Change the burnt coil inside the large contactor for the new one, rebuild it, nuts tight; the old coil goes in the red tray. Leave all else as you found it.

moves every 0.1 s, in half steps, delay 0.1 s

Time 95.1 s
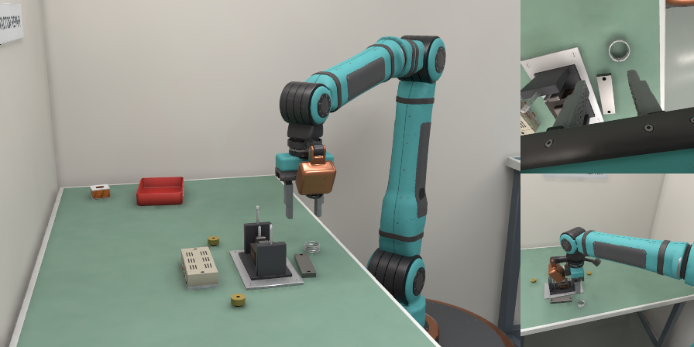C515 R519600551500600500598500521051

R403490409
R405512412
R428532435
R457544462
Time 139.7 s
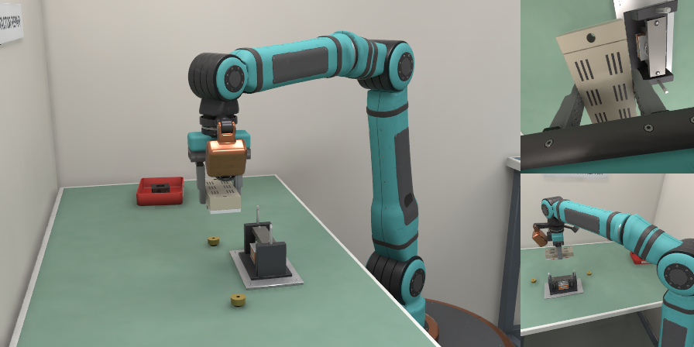C515 R485585531500600500598500522056

R623512529
R587536522
R550548513
R519540506
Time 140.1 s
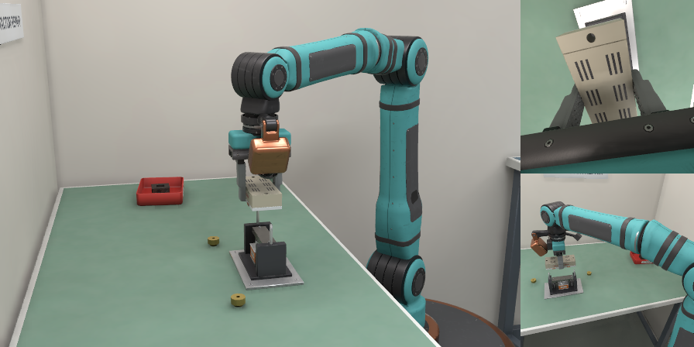C515 R501589535500600500598500522056

R507524504
hold
hold
hold
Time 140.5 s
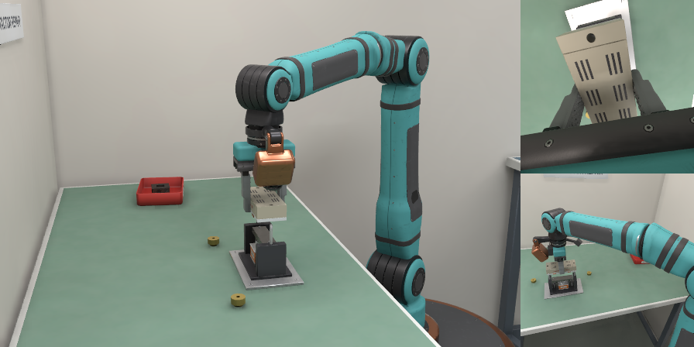C515 R502593535500600500598500522056

hold
R502498500
R500502500
R500506500
R500508502
R502510502
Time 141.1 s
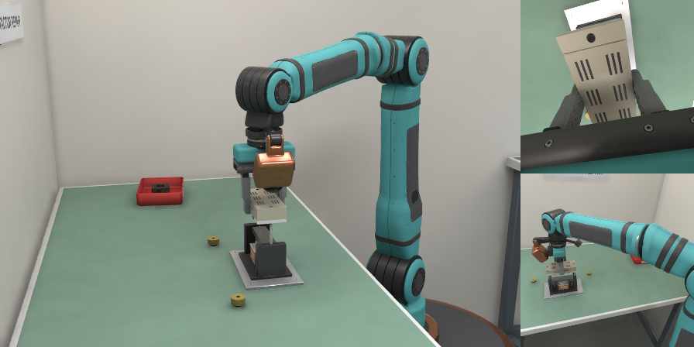C515 R501594535500600500598500522056

R502510502
R503510503
R502510502
R502510502
